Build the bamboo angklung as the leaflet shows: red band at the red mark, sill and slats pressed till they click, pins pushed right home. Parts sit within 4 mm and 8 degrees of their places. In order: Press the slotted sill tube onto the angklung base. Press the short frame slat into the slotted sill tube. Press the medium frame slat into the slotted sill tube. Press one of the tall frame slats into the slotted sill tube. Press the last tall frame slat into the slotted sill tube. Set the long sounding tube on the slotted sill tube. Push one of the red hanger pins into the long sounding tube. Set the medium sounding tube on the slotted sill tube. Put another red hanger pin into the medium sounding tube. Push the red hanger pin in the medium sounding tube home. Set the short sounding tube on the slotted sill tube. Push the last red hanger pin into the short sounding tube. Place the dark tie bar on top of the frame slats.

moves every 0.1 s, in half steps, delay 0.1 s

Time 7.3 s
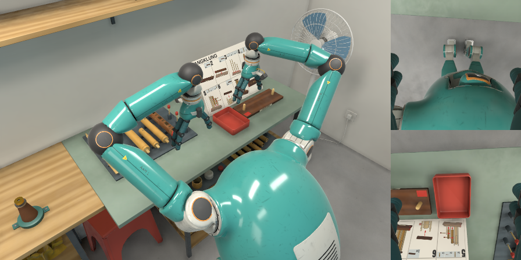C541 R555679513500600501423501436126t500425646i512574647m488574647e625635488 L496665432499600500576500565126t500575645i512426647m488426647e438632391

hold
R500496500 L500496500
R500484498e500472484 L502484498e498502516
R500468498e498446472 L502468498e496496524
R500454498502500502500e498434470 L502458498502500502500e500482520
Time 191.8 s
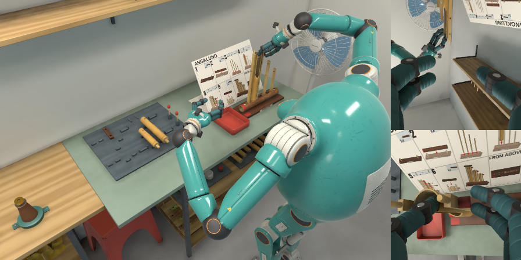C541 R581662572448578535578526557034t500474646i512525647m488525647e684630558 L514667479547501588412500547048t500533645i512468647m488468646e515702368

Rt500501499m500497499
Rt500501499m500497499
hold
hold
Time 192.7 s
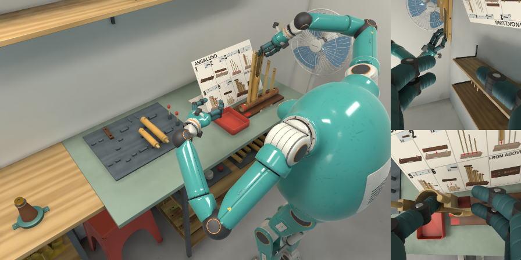C541 R581662572448578535578526557039t500471645i512527646m488527647e684630558 L514667479547501588412500547048t500533645i512468647m488468646e515702368

R500498500m500501500
R500496500t500501500m500499500
R500492500
R500486500
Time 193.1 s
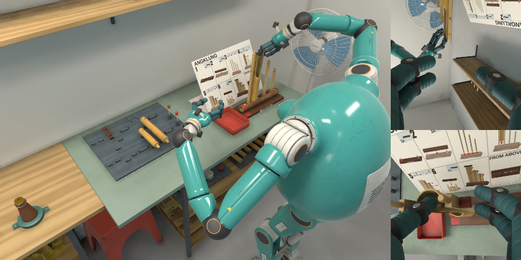C541 R581661572448578535578526557043t500469645i512529647m488530647e684629558 L514667479547501588412500547048t500533645i512468647m488468646e515702368

R502482498
R506482496
R510482494
R512484492
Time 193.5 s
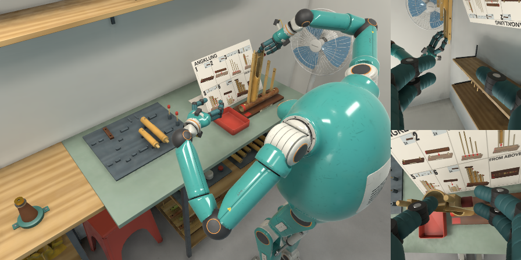C541 R581658571448578535578526557042t500470645i512529647m488529647e684628558 L514667479547501588412500547048t500533645i512468647m488468646e515702368

R510488494
hold
R500498500
R500498500
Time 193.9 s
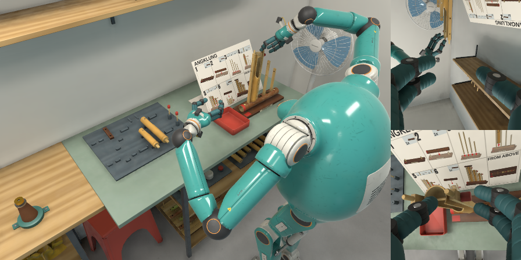C541 R583655570448578535578526557042t500470645i512529647m488529647e685627557 L514667479547501588412500547048t500533645i512468647m488468646e515702368

hold
hold
hold
R498492506506498506500t500498500i500502500m500502500 L492506504494496500500t500498500i500502500m500501500
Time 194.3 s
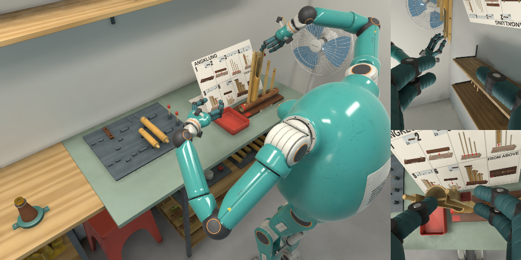C541 R583655570448578535578526557042t500470645i512529647m488529647e685627557 L514667479547501588412500547048t500533645i512468647m488468646e515702368

R496484510510496510500 L482514510488494498500t500491498i500507499m500506499
R494476512514492512500 L472520514482490498500t500498500i500502500m500502500
R494470516516488514500 L466524518476488498500t500490498i500508498m500508499
R494464516518486516500 L460528520472486498500t500502501i500499500m500500501
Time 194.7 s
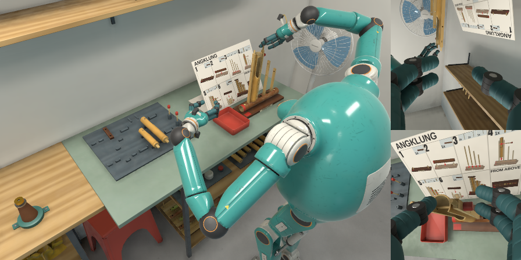C541 R582651572441571538573526563046t500468645i512531647m488531647e688627556 L509670482542510590409506541039t500528645i512472646m488471646e512699367

R492460514522484520500 L454532520468484498500
R488462508522482522500 L452532522466482498500i500497501e458430498
R484462502522480522500 L452532522466482496500m500499500e458428504
R482468494520478522500 L452532522466482498500
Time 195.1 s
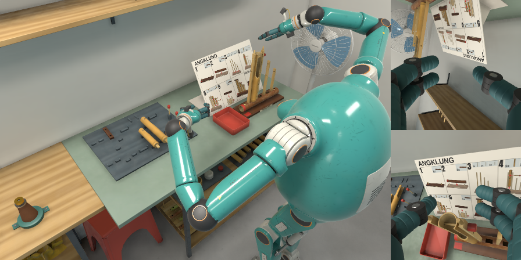C541 R579642575427555540560525576046t500468645i512531647m488531647e694627553 L499677486531531590405516528040t500529645i512472646m488472647e504686366

R480474488520478522500 L454532522466482498500
R478476480520478522500e516496488 L454530520466482498500
R474480472518476522500 L454532520466482498500
R472486464518476522500 L456532520466482498500
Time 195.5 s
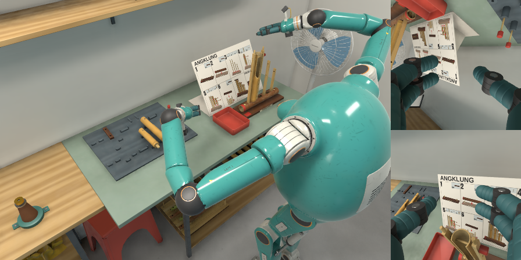C541 R573635570411534531540521589046t500468645i512531647m488531647e699626550 L487686491520555581403524507041t500530645i512472647m488472647e494670373

R472490460518476520500 L458532520466482500500
R472496454516474518500 L458532522466482500500
R472498452516472518500 L460532522468480498500
R474502448516472518500 L460532522468480498500
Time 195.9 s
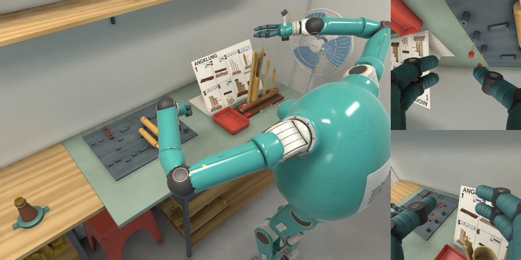C541 R568634562404520519522514597046t500468645i512531647m488531647e698629551 L479693495511571569404525490041t500530645i512472647m488472647e489666382

R476504446514470518500 L460534522466480500500
R482506446514470516500 L462534522466482500500
R488508446512470514500 L464534522468482498500
R494510446510468512500 L464532522468480500500
